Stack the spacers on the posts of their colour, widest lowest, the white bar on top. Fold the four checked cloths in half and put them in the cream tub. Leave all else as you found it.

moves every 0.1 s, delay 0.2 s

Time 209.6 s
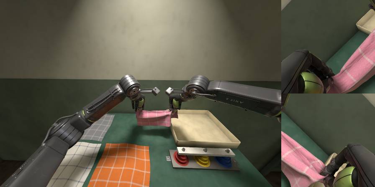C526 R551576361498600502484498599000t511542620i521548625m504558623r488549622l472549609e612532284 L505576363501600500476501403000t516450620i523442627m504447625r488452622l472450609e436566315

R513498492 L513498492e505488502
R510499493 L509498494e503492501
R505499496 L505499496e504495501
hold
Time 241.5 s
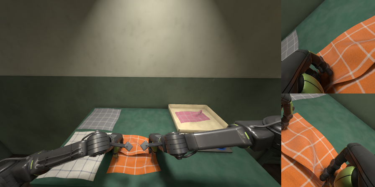C526 R517616331484599498482499598000t507549618i521542622m504562625r487548622l472585610e603550298 L473618335501600502488502401047t515485624i521433625m504413625r487433622l472433609e397587291

Li500506500r500505500l500505500
Lt500494500i500505500r500505500l500505500
Lt500493500i500506500r500505500l500505500
Lt500493500i500506500r500505500l500505500
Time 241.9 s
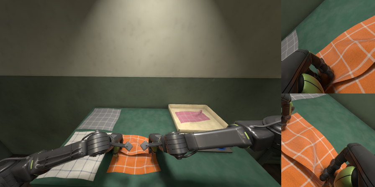C526 R517616331484599498482499598000t507549618i521542622m504562625r487548622l472585610e603550298 L473618335501600501488502401041t515482625i521439626m504413625r487440622l472439609e397587291

Lt500497500i500506500r500505500l500505500
Li500506500r500505500l500505500
Li500506499r500505500l500505500
L500502499i500507498r500506500l501505500
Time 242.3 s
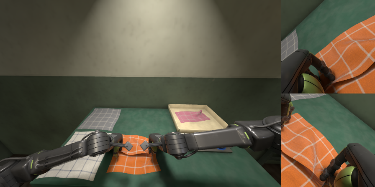C526 R517616331484599498482499598000t507549618i521542622m504562625r487548622l472585610e603550298 L473618335501600501488501401037t515482625i521446626m504413626r487446622l472446609e397587291

Lt502478495i499509496m500505499r500489500l500489500
Lt503463489i498515493m500509499l501485500
Lt505456482i497519490m500513498l500487500
Li498519490m500511498r500498500l501497500
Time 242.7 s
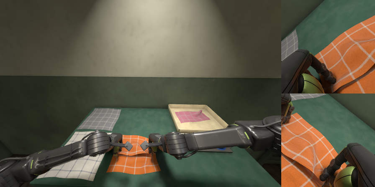C526 R517616331484599498482499598000t507549618i521542622m504562625r487548622l472585610e603550297 L473618335501600501488501401022t515472624i521454624m504415625r487445622l472444610e397587290

Lt505468485i498522489m500510499r500503500l500503500
L501502498t505469485i497523488m500506499r500505500l500504500
Lt505469484m500504499r500505500l500504500
Lt506468483m500504499r500504500l500504500
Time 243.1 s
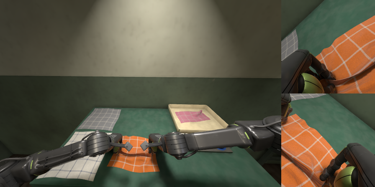C526 R517616331484599498482499598000t507549618i521542622m504562625r487548622l472585610e603550297 L473618335501600501488501401007t514462622i521451625m504429623r487440622l472438609e397587290

hold
Lt505468483r500502500l500502500
Lt505467483
Ll500501500
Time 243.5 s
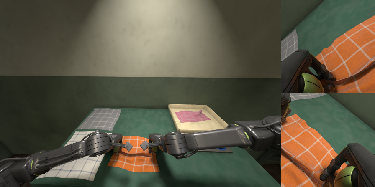C526 R517616331484599498482499598000t507549618i521542622m504562625r487548622l472585610e603550298 L473618335502600501488501401005t514461622i521450626m504433622r487445622l472443609e397587290

Lr500501500
Lm500501500l500501500
R501496500 L501499500r500501500l500501500
R501493500 L501496500
R500490499 L500491500t507469483
R500488498 L500487499t509473485m500501500r500501500l500501500
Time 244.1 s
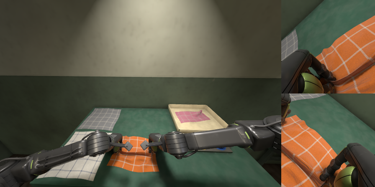C526 R517615331484599498482499598000t507549618i521542623m504562625r487548622l472585610e603549297 L474618335502600501488501401000t511455620i522450626m504434622r487446622l472444609e397587290

R501486499 L499485498m500502500
R501485500 L499484499r500502500
R501485500 L499484500t510477487
R502484500500500499500 L499482500501501501500l500501500
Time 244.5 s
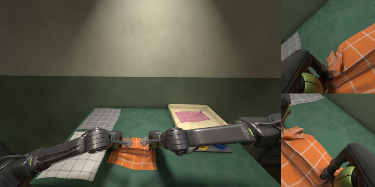C526 R517609331484599498482499598000t507549618i521542623m504562625r487548622l472585610e603546297 L474611334502600501488501401000t510452619i522450626m504433623r487447622l472445609e397584292

R502483500501500498500 L499481500
R501482500501500497500 L499480500500502500500
R501482500500500496500 L498480500499503500500
R501481501501501496500 L497480501500503501500
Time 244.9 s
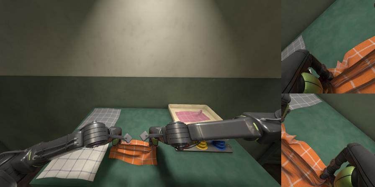C526 R517602332486599499482499598000t507549618i521542623m504562625r487548622l472585610e603541296 L474605334501600501486502401000t510452619i522450626m504433623r487448622l472446609e398581294

R502481501501501496500 L497481501500503501500
R502482501501500496500 L498481501
R503483501500500497500e497485497 L498481500500502500500
R503484501500500497500 L497481500500503500500
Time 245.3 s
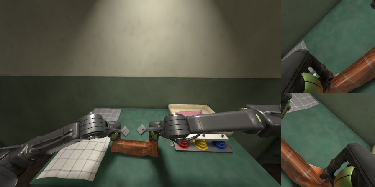C526 R518595332492600500483499599000t507549618i521542623m504562625r487548622l472585610e601535296 L473597335501600501482501402000t510451619i522450626m504433623r487448622l472446609e398577296

R502484501501500497500 L497483501
R502485501501501497500 L497484501500502501500
R503487501500501497500 L497486500500502501500
R503489501500500497500 L497487500
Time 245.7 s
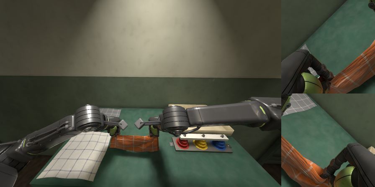C526 R518588333496600501484499599000t507549618i521542623m504562625r487548622l472585610e599530295 L473590335501600501478501402000t510451619i522450626m504433623r487448622l472446609e399574297

R503491501m500489496 L497489500500501500500t510476486m500503499
R503492501501500498500 L498491501
R503495500 L498495500
Rt512522488r500499500
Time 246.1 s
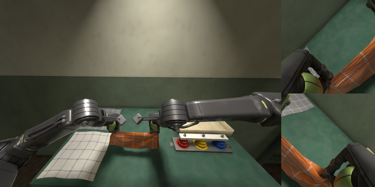C526 R518584334498600501484499599000t507550618i521542623m504562625r487548622l472585610e598528295 L473586335501600501477501403000t510451619i522450626m504433623r487448622l472446609e399572298

hold
hold
hold
hold
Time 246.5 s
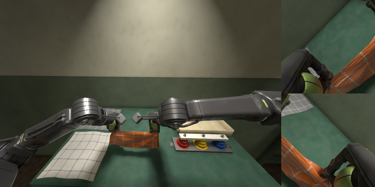C526 R518584334499600501484499599000t507550618i521543623m504563625r487547622l472585610e598527295 L473585335501600501477501403000t510451619i522450626m504433623r487448622l472446609e399572298

hold
hold
hold
hold
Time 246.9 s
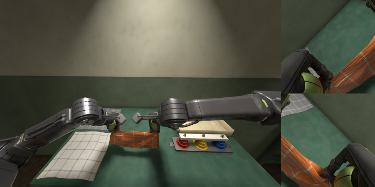C526 R518584334499600501484499599000t507550618i521543623m504563625r487547622l472585610e598527295 L473585335501600501477501403000t510451619i522450626m504433623r487448622l472446609e399572298

hold
R502494500 L498493500500501501500
R503489500500499500500 L500487500
R506485503500498500500 L504483502500501500500
R510484506500498499500 L507482504500502500500
R515485509500498499500 L513484508
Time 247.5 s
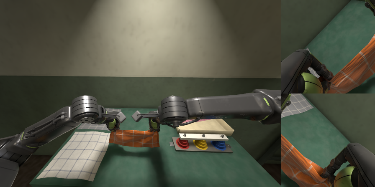C526 R518581334499600501483499599000t507550618i521543623m504563625r487547622l472585610e599526293 L473582335501600501475501403000t510451619i522450626m504433623r487448622l472446609e401569300

R520489512500497500500 L518486512501502500500
R524493515 L522490514501502500500e520492514
R526496517499498500500 L524494516500502500500e520492513
R527497517 L525496517
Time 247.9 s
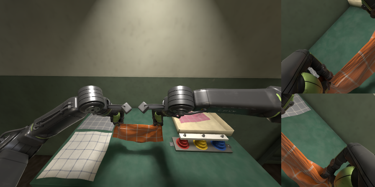C526 R525576338499600501480499598000t507550618i521543623m504563625r487547622l472585610e604527290 L480576340501600501472501404000t510451619i522450626m504433623r487448622l472446609e408566306

R528498517 L526497518
R529499518 L526498518
R528499518 L526499518
R527499517 L526498517
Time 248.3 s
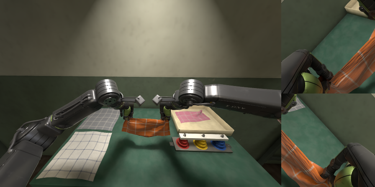C526 R535575346499600500478500598000t507550618i521543623m504563625r487547622l472585610e610530286 L491575347501600500471500404000t510451619i522450626m504433623r487448622l472446609e419563311

R526499516 L525498516
R525498515e508503493 L523498516
R524498515 L522498515501500500500
R521498514 L519498513
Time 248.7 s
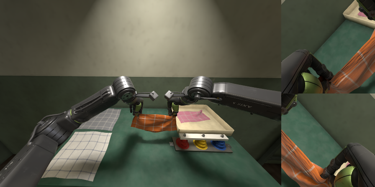C526 R546575353499600500478500598000t507550618i521543623m504563625r487547622l472585610e614533283 L502575354500600500471500404000t510451619i522450626m504433623r487448622l472446609e430561315

R518499511 L517499512
R514499509 L513499510
R511499507 L510498507
R506498504 L505498504
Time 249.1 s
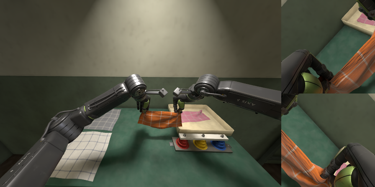C526 R555574358499600500478500598000t507550618i521543623m504563625r487547622l472585610e615535282 L511575360500600500471500404000t510451619i522450626m504433623r487448622l472446609e438560316

hold
hold
hold
L498499499
